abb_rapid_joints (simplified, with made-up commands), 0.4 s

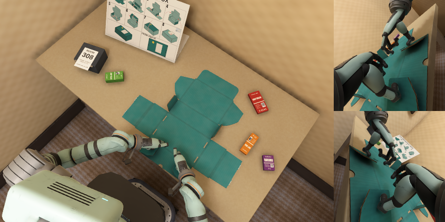R joints 6 30 -38 116 38 -44 9, 370 -46 35, 25 28 -93, 62 69 38, 30, tips 13 10 91, 13 68 91, 5 37 63. L joints 2 23 -33 116 43 -49 -1, 368 43 34, 25 -28 -93, -61 70 -38, 30, tips 13 -10 91, 13 -68 91, 5 -37 63. Torso joints 285. Base. Camera 175 -142 1144, 30 22 -93, 57 -82 -1
T_ROB_R: MoveAbsJ [6.4,29.7,-38.3,116.2,37.6,-44.4,9.4], v10, fine, tool0;
T_ROB_R: g_MoveTo 29.9;
T_ROB_R: Set_thumb [12.9,9.8,90.9];
T_ROB_R: Set_index [13.2,67.9,91.3];
T_ROB_R: Set_middle [5.2,36.6,62.8];
T_ROB_L: MoveAbsJ [2.1,22.9,-32.6,115.8,42.8,-49.0,-1.3], v10, fine, tool0;
T_ROB_L: g_MoveTo 29.9;
T_ROB_L: Set_thumb [12.6,-9.8,90.8];
T_ROB_L: Set_index [13.2,-67.9,91.2];
T_ROB_L: Set_middle [5.2,-36.6,62.8];
Set_torso [285.3];
Set_base [0.0,0.0,0.0];

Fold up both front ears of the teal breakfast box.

T_ROB_R: MoveAbsJ [11.3,42.4,-36.4,124.8,51.9,-48.8,11.3], v200, fine, tool0;
T_ROB_R: g_MoveTo 28.9;
T_ROB_R: Set_thumb [12.9,10.5,89.9];
T_ROB_R: Set_index [13.2,68.1,91.3];
T_ROB_R: Set_middle [4.4,36.6,62.3];
T_ROB_L: MoveAbsJ [7.0,33.9,-29.1,123.9,58.5,-57.5,1.7], v200, fine, tool0;
T_ROB_L: g_MoveTo 28.3;
T_ROB_L: Set_thumb [12.6,-11.0,89.8];
T_ROB_L: Set_index [13.2,-68.0,91.2];
T_ROB_L: Set_middle [4.4,-36.6,62.3];
